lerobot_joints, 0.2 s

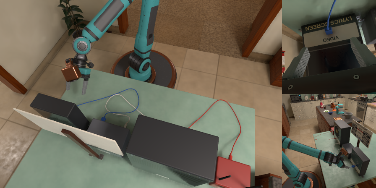R joints 26 -20 130 40 31 -54, 561 -160 125, 75 1 -66, -1 100 0, 80. Camera 903 339 881, -47 -20 -86, -31 95 -4
{"j1.pos": 25.9, "j2.pos": -20.3, "j3.pos": 129.8, "j4.pos": 40.1, "j5.pos": 31.2, "j6.pos": -53.8, "grip.pos": 73}

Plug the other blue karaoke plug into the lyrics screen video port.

{"j1.pos": 28.5, "j2.pos": -24.7, "j3.pos": 128.2, "j4.pos": 33.3, "j5.pos": 39.5, "j6.pos": -47.9, "grip.pos": 82}
